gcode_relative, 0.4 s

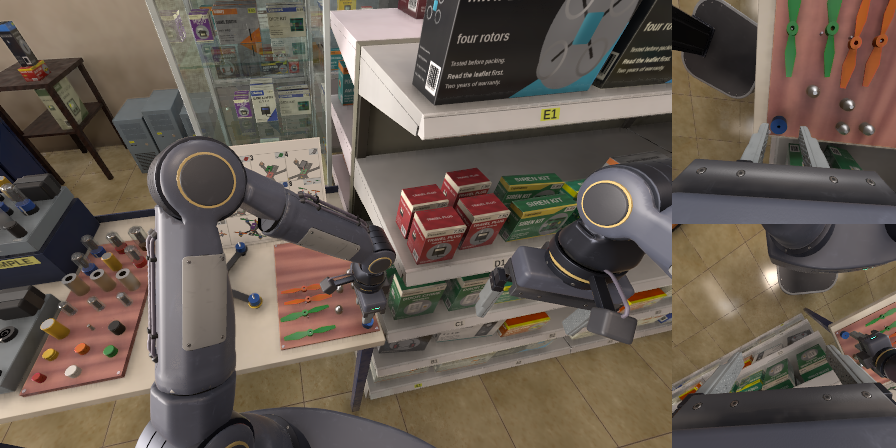R 307 -206 305, 0 0 -100, 0 100 0, 110. L 394 30 64, 0 0 -100, 90 44 0, 40. Base. Camera 51 17 701, 68 16 -72, 23 -97 0

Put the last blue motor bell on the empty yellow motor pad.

T2 G91 G1 X-1.3 Y-11.8 Z-19.7
